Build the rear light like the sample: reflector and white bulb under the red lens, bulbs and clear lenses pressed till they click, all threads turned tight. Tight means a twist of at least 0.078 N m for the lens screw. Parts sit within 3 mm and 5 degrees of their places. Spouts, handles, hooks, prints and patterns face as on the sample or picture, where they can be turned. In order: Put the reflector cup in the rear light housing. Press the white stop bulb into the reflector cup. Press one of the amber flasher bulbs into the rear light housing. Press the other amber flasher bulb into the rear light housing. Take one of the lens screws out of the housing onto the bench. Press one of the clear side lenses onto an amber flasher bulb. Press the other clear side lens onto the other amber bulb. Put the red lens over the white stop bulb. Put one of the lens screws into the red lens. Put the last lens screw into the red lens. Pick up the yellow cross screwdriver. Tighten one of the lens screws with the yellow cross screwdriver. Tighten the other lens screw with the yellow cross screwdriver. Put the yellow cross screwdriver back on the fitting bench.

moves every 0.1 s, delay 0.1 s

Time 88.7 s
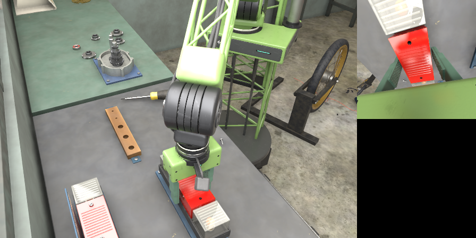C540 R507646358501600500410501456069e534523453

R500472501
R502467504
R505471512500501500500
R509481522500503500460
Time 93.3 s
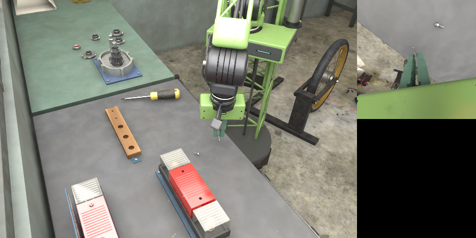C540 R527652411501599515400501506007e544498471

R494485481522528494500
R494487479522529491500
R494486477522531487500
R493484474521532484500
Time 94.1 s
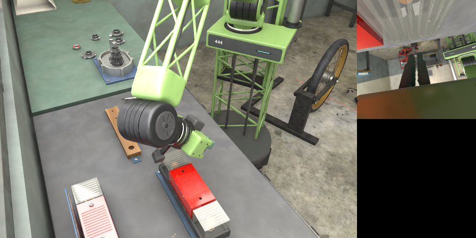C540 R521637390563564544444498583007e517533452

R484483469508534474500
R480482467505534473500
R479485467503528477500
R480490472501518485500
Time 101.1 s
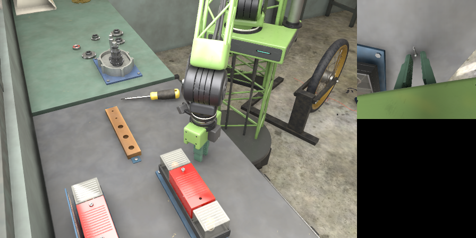C540 R516662400500600500557500582020e535506465

hold
R500500500500500500481
hold
hold
hold
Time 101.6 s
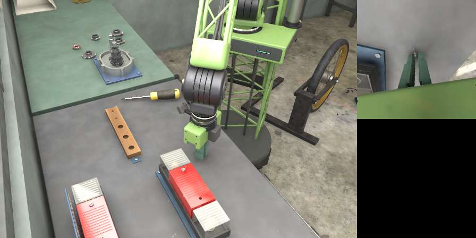C540 R516662400500600500557500582008e535506465

hold
hold
hold
hold
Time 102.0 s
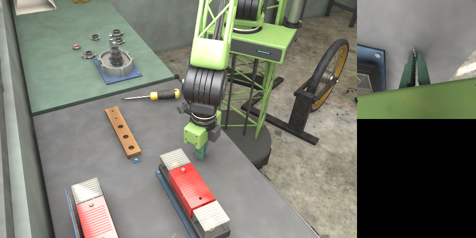C540 R516662400500600500557500582007e535506465

R500497500
R500491500500499500500
R498486502501494502500
R495484506503486504500
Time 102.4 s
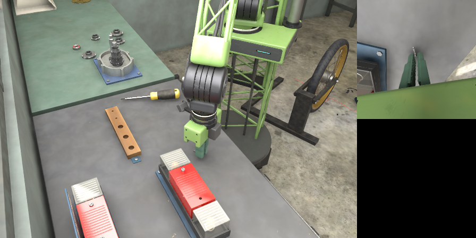C540 R515659400499600500553500585007e536504467

R490485510506476506500
R486488512509467508500
R483491512511462509500
R480491510513461510500
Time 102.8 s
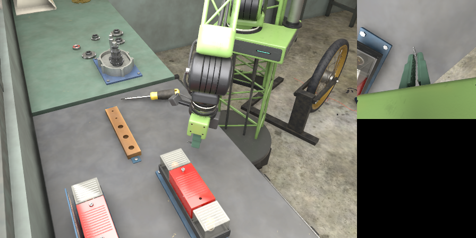C540 R510653405486599509510492599007e539501469

R478490508513461510500
R478489505514460510500
R478488502515461510500
R478488498516462510500
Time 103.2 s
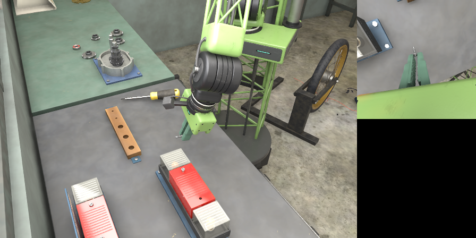C540 R501649407467594514462473588007e540501469

R477488495516462511500
R478486492517462512500
R480485488517463512500
R481485484518463512500
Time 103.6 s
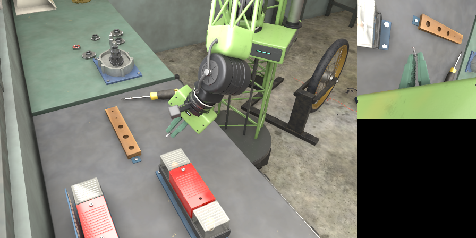C540 R491643405445583511428447545007e543501468

R482484480519464513500
R485483477519465515500
R488483474519465516500
R491483471519465516500
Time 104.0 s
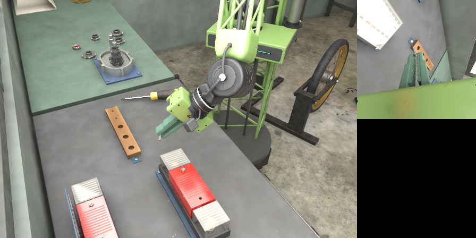C540 R484635394425566496436426479007e546502466

R495482469520466517500
R499482466520467518500
R503482464519467519500
R507483463519468521500
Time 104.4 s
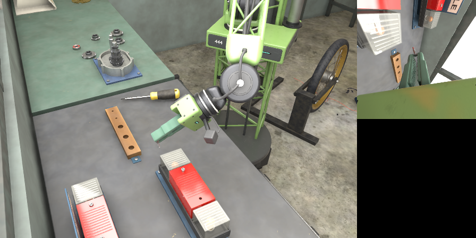C540 R482627379417550473478429433007e548503465

R513482462518469522500
R518483460518469523500
R523484461517469525500
R528485461516469526500
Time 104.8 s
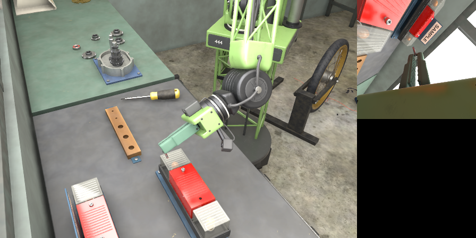C540 R488620365420535450528449419007e550505463

R533491463515471526500
R535499466513473525500
R532511472510477522500
R525521481506483516500
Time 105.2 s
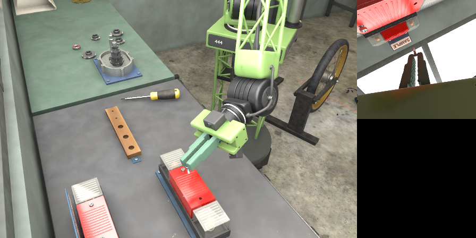C540 R504619348438519424576490436007e553510458

R516526489503489510500
R508526494502495505500
R503520498501498502500
R501512500
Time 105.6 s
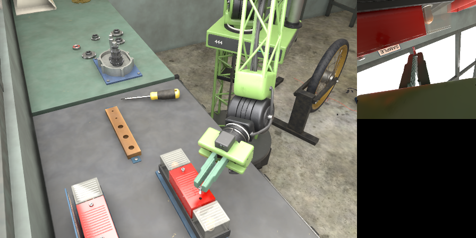C540 R508628344444516419582500443007e552516453

R500505500
hold
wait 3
R500501500
R500503500
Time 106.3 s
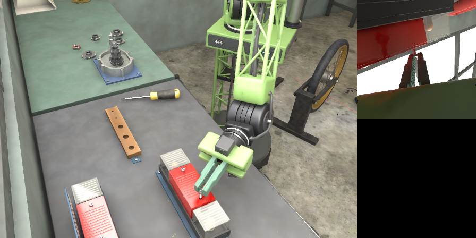C540 R509630344444516418583500444007e552519451

R500504500
R500504500
R500505500
R500505500
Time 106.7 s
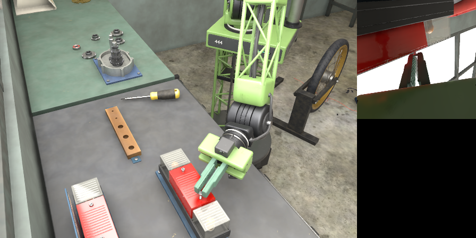C540 R509632344444516418583500444007e552520450

R500505500
R500504500
R500504500
R500503500
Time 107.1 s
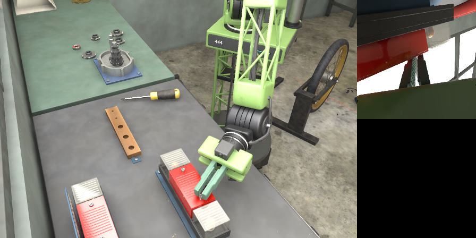C540 R509634344445516418583500444007e552521450

hold
hold
R500500500
hold
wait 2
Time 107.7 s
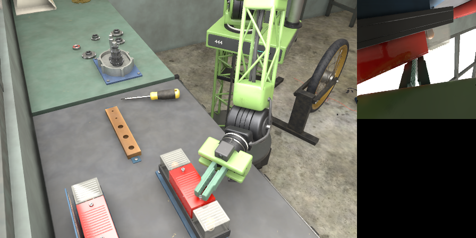C540 R509634344444516418583500444007e552522449

R500500500500500500510
R500500500500500500506
hold
hold
R500498500
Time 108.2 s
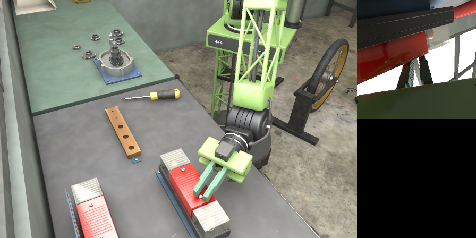C540 R509634344444516418583500444014e552522449

R500493500
R499488503
R498484507500500500503
R497486515501501499500
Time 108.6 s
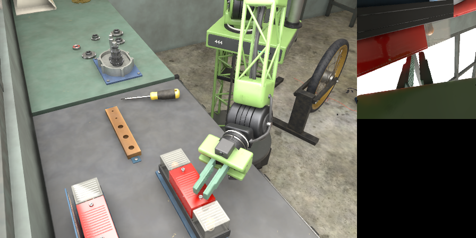C540 R509631345444516418583500444014e552519451

R495492528503503498500
R492500541504505497531
R489506549507507495500
R488509553509510492500
